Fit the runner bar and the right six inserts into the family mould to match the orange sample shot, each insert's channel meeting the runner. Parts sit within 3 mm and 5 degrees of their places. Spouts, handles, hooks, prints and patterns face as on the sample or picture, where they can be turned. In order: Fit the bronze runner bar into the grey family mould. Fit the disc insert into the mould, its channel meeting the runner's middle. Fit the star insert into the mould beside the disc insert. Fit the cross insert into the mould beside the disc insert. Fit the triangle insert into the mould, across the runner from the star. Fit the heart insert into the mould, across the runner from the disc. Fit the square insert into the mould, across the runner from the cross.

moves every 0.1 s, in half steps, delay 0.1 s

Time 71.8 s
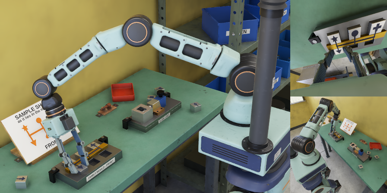C529 R442736564532591474562501578049e495628588

hold
hold
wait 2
R501498498
R502484504
R509464526500494500500
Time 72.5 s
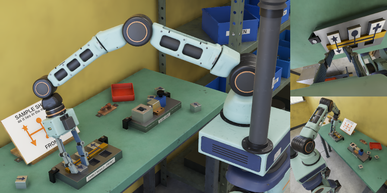C529 R442735564532591474562500578048e495627588

R517450554500488500500
R526460584500484500500
R533478606500478500500e520482551
R535490613498476499500
R536492616500476497500
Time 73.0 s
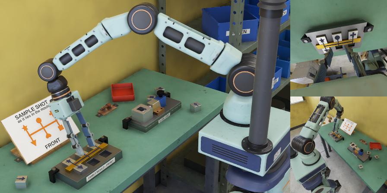C529 R448726585535591479550501587049e501620598

R537496617501474498500
R537498615501472498500
R540500612501472498500
R541500610500472500500
R545498614500470500500
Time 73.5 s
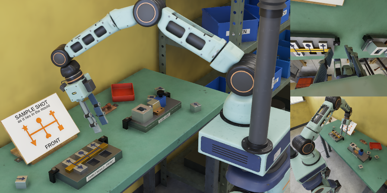C529 R460725620540591490523501597049e506619609

R547498612501470498500
R548498611501468498500
R548498608502470501500
R551498608502470501500
R553498607501470498500
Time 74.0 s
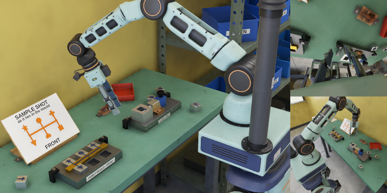C529 R473724651541591502494500600049e514617619

R554498603501472498500
R556498604500472500500
R560498605500472500500
R563498605503472500500
R563498600503474500500
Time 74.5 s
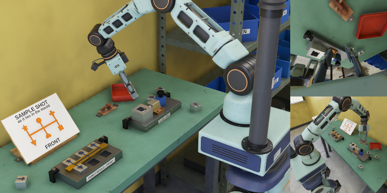C529 R488724678540591512470501596049e523615628

R564500604502474501500
R564502604500476500500e546502539
R562506597500478500500e542508540
R552522575502482501500e531512531
R538534548503488500500
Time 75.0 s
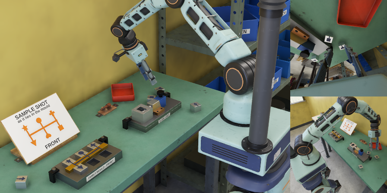C529 R507726707536591521448500586049e534616639

R523534525501494498500
R514526512
R505514504
hold
hold
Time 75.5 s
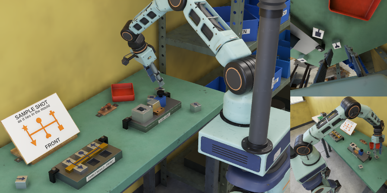C529 R510731711536590523446500584049e535619641

hold
hold
R501510496500498500500
R501518493
R504526495
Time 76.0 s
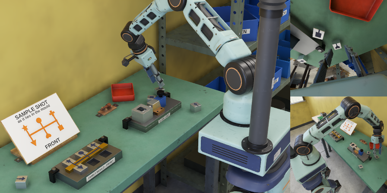C529 R510734710536590523445500584049e534620641

R504530501500500503500
R506524502
R506512502
hold
R502504501
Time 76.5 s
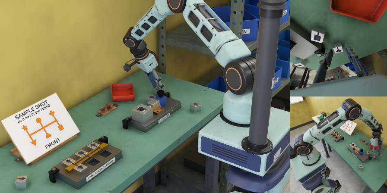C529 R511738710535591523445499584049e534622642

R502502501500500500474
R500500500
hold
hold
hold
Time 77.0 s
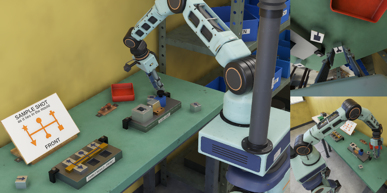C529 R512739710535591523445499584033e534622642

hold
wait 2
R500488500
R498472499
R491448489501506498500
R477430475501512498500
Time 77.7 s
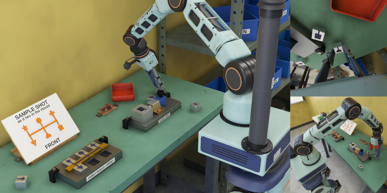C529 R511733709535591523447499585033e535618640

R453434450500518500500
R435450428500522500500
R425468416500524500500
R423482412498524499500
R424492410498526499500
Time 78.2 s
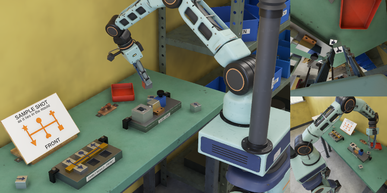C529 R494721690539591515465500594033e527615631

R424498407500528500500
R428500406500528500500
R435500403500528500500
R442500401500530500500e469512474
R446498400500530500500
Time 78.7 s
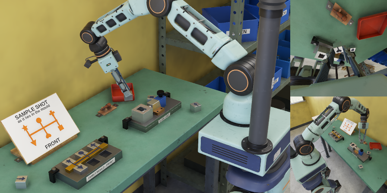C529 R473721660542591503494499600033e515619623

R451500396500530500500
R455500395500530500500
R461498391499530502500
R463498388499530502500
R469498388500528500500
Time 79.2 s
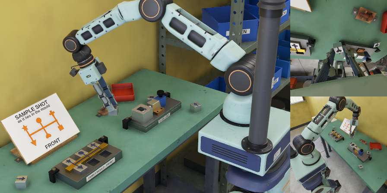C529 R462721631541591491522499597033e509618614

R473498386500528500500
R477498387500528500500
R482498388500528500500
R483500384499528502500
R483500387499524502500
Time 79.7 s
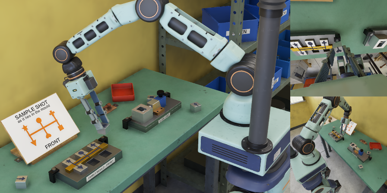C529 R457721602537591482545499589033e507614603

R484504385498524499500
R485508391498522499500
R489518410500518500500
R493524437500512500500
R496526468499508502500
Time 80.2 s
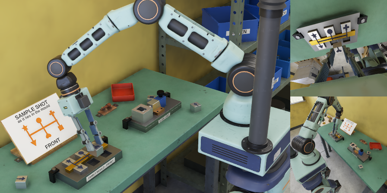C529 R454725575534591476560499580033e504614593

R498522493
R500512503
R500504503
hold
hold
hold
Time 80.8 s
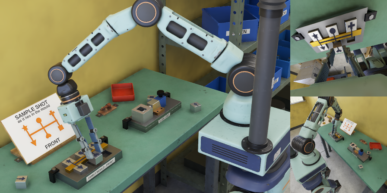C529 R453729574533591475561500579033e503615593

R499498502
R495500503
R492502506
R491502508
R492504506
R493506505
